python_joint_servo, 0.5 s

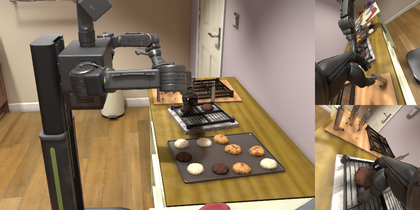R joints 96 14 -111 98 76 -35 28, 465 107 896, 0 0 -100, 40 92 0, 35, tips 13 7 95, 13 71 94, 5 37 55, -8 34 50, -18 34 45. L joints 121 100 -115 138 105 -63 -25, 333 269 986, 0 0 -100, -48 88 0, 26, tips 12 -20 105, 19 -59 105, 5 -59 105, -9 -34 55, -18 -33 50. Torso joints 690. Camera 319 -1362 1551, 0 92 -39, 100 -1 -1
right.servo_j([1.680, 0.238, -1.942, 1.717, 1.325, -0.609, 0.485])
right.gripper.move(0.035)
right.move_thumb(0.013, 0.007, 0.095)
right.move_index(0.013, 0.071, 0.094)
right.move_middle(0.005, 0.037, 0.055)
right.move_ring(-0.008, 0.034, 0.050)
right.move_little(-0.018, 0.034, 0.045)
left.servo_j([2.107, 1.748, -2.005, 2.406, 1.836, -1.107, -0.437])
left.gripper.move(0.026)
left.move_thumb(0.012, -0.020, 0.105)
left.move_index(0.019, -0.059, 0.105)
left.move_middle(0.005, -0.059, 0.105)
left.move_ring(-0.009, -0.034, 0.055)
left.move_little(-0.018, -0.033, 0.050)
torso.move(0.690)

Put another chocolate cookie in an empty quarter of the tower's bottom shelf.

right.servo_j([1.659, 0.232, -1.949, 1.706, 1.299, -0.599, 0.494])
right.gripper.move(0.020)
right.move_thumb(0.014, 0.012, 0.094)
right.move_index(0.013, 0.067, 0.094)
right.move_middle(0.005, 0.037, 0.056)
right.move_ring(-0.009, 0.035, 0.049)
right.move_little(-0.018, 0.033, 0.045)
left.servo_j([2.008, 1.750, -2.089, 2.404, 1.734, -0.980, -0.482])
